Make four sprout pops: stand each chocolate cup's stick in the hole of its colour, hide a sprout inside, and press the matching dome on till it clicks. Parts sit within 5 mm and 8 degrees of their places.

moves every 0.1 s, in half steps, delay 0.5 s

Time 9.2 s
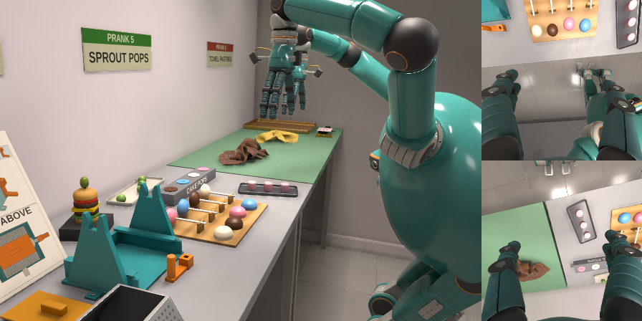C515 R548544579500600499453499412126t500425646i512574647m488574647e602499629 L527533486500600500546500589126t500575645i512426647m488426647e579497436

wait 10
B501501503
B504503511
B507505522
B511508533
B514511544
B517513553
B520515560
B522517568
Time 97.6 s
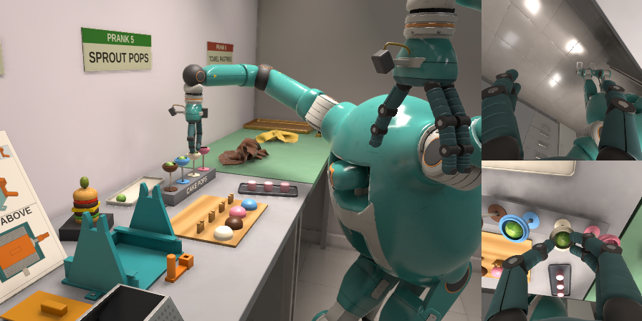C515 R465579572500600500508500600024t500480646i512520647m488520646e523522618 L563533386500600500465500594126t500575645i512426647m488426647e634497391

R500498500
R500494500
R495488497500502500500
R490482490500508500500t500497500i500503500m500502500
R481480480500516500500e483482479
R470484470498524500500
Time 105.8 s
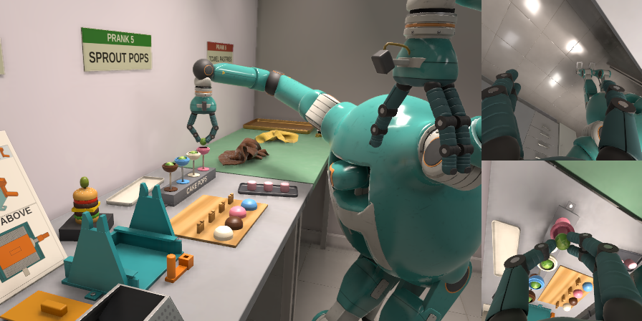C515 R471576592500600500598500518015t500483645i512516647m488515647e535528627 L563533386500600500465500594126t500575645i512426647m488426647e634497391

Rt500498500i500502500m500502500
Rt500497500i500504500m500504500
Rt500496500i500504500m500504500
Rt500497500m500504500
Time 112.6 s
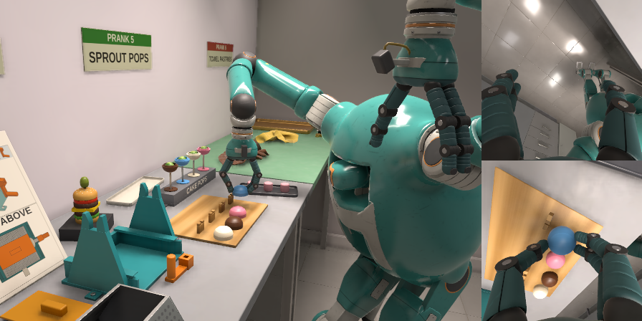C515 R498591526500600500598500518038t500471645i512527647m488526647e508512597 L563533386500600500465500594126t500575645i512426647m488426647e635497391

R417454542t500509498m500493498
R425470538t500510498i500492498m500492498
R434484534t500511497i500491498m500491498
R451498526t500512497
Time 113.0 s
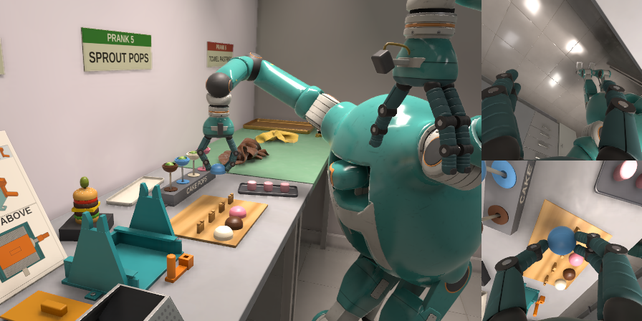C515 R480578535500600499598500518038t500471645i512527647m488526647e513511602 L563533386500600500465500594126t500575645i512426647m488426647e634497391

R465504518t500508498i500493498m500494498
R479504509
R491502504
hold
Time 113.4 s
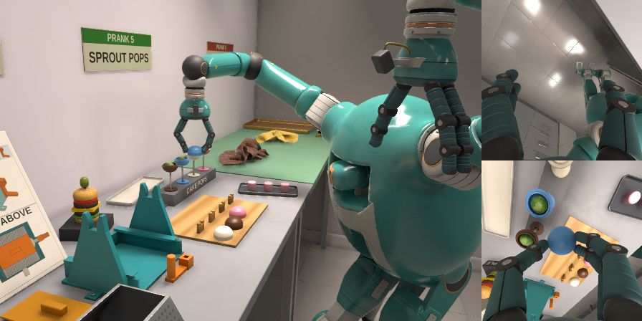C515 R466571543501600499598499518038t500472646i512527647m488526647e512512601 L563533386500600500465500594126t500575645i512426647m488426647e635497391

hold
hold
hold
hold
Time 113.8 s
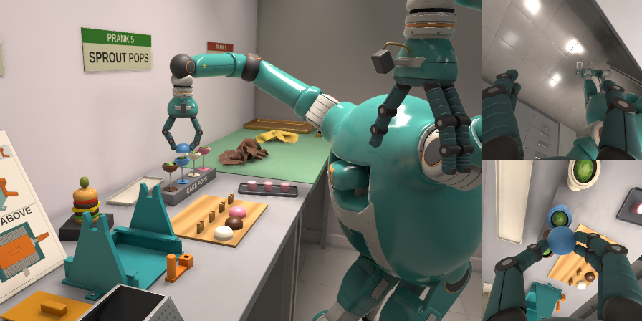C515 R459571547500600500598500519038t500471646i512526647m488526647e510513600 L563533386500600500465500594126t500575645i512426647m488426647e635497391

R499502502
R498504509
R496512519
R494520528
R496526526
R498526517
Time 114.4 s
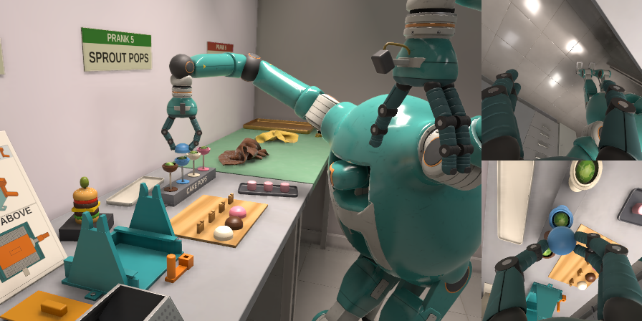C515 R459571547500600500598500519038t500471646i512526647m488526647e510513600 L563533386500600500465500594126t500575645i512426647m488426647e634497391

R497524507
R499522502
R500520500
R500514500e500498498
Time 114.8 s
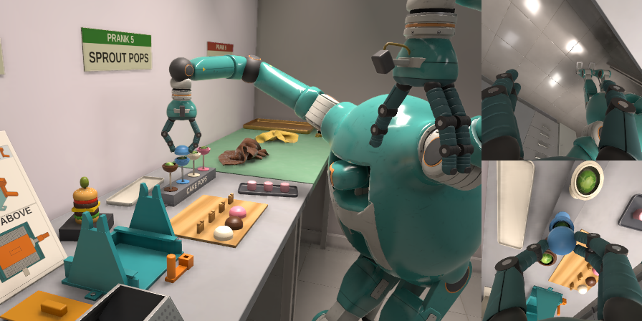C515 R458575552500600500598500518038t500471646i512527647m488526647e512515603 L563533386500600500465500594126t500575645i512426647m488426647e634497391

R500514500t500510498m500493499e499496496
R500514500t500511497i500492499m500492499
R500514502t500513497i500491499
R501514506t500512497
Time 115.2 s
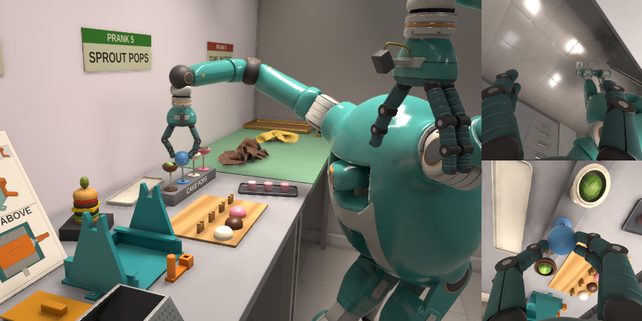C515 R458579553500600500598500518038t500471646i512527646m488526646e511516604 L564532386500600500465500594126t500575645i512426647m488426647e635497391

Rm500491498
R501514504
hold
hold
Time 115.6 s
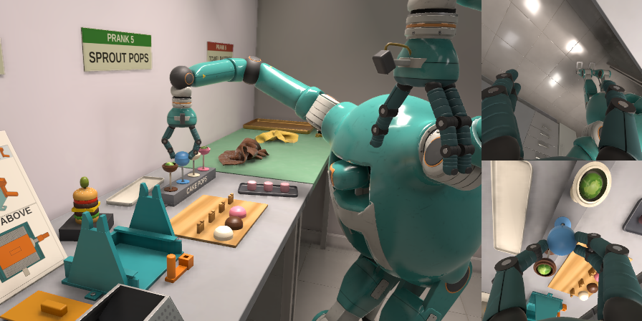C515 R458579552500600500598500519038t500471645i512527646m488526646e512515604 L564533386500600500465500594126t500575645i512426647m488426647e634497391

R500506502t500506498i500495499m500496499
R500500502t500501500i500499500m500499500
R499498502t500499500i500502500m500501500
Rt500498500i500503500m500503500
R500494500t500496500i500504500m500504500
R501484498t500495500i500504500m500506500
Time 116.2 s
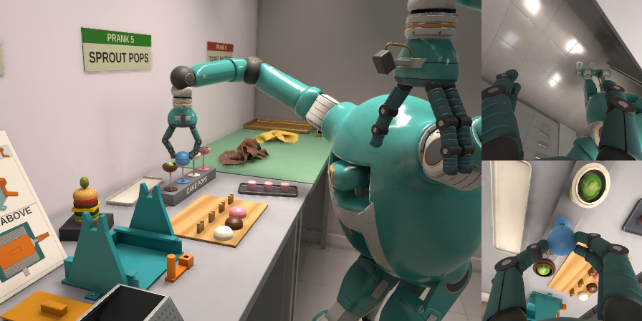C515 R458579553500600500598500519038t500471645i512527646m488526646e512515604 L564533386500600500465500594126t500575645i512426647m488426647e634497391

R504470493t500497500
R511460485i500502500
R521460468
R531470450
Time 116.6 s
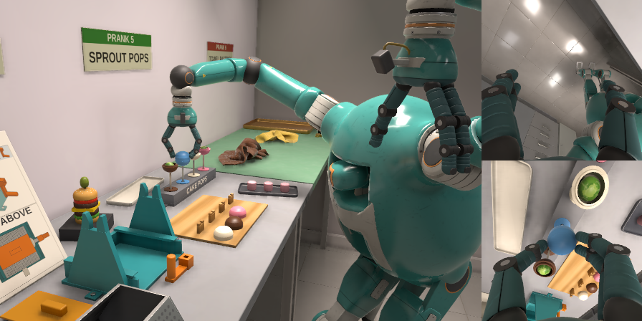C515 R458579553500600500598500518044t500468645i512530646m488529646e512515604 L563533386500600500465500594126t500575645i512426647m488426647e634497391

R544492432
R551512418e486480466
R556526413
R559532410
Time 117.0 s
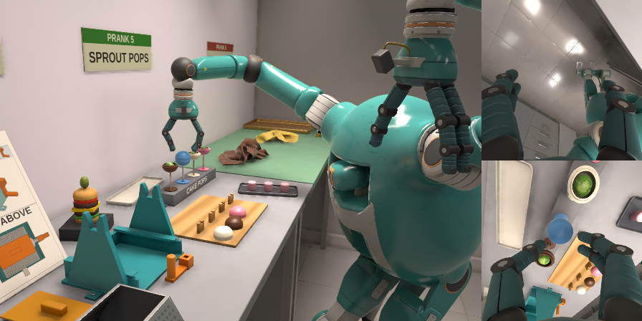C515 R461571549500600500598500518050t500466645i512532646m488533646e512513603 L563532386500600500465500594126t500575645i512426647m488426647e634497391

R559536410
R557536411e475486436
R559536408e477484427
R559536408
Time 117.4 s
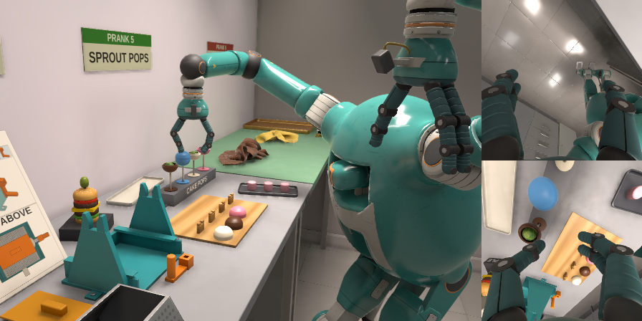C515 R471572533500600500598500519050t500466645i512533646m488533646e509509596 L563532386500600500465500594126t500575645i512426647m488426647e635496391

R557536411
R554536416
R548536425
R542534435e491500426
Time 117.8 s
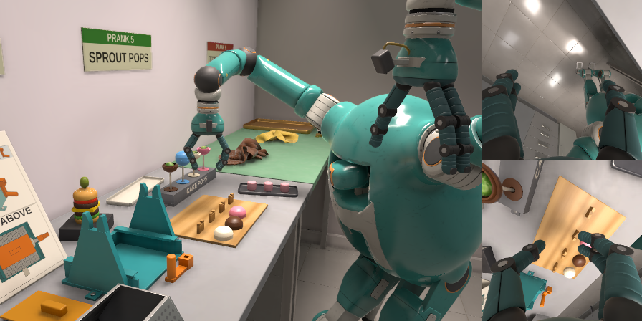C515 R483580513500600500598500518050t500466645i512533646m488533646e504506583 L563533386500600500465500594126t500575645i512426647m488426647e634497391

R532526452
R521518466500500500500
R510510483
R503504493
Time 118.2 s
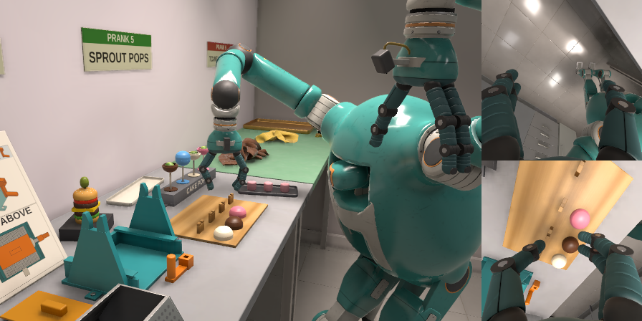C515 R496589493500600500598500519050t500466645i512533646m488533646e500506565 L563532386500600500465500594126t500575645i512426647m488426647e634497391

hold
R500500500
hold
hold
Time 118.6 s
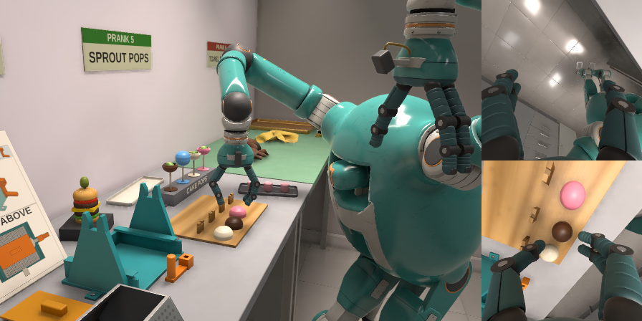C515 R500592487500600501598500518050t500466645i512533646m488533646e499506556 L563533386500600500465500594126t500575645i512426647m488426647e634497391

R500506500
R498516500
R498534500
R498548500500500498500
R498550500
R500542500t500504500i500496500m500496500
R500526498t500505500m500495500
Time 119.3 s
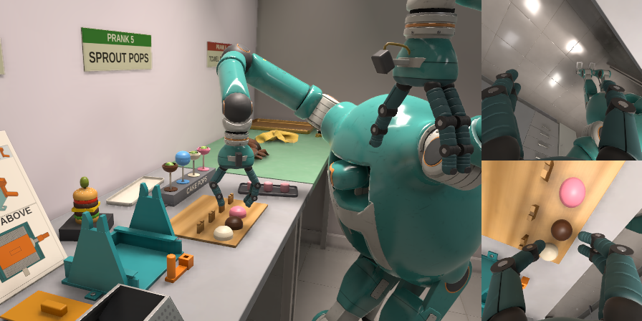C515 R500593486500600500598500518050t500466645i512533646m488533646e499507555 L563533386500600500465500594126t500575645i512426647m488426647e635497391

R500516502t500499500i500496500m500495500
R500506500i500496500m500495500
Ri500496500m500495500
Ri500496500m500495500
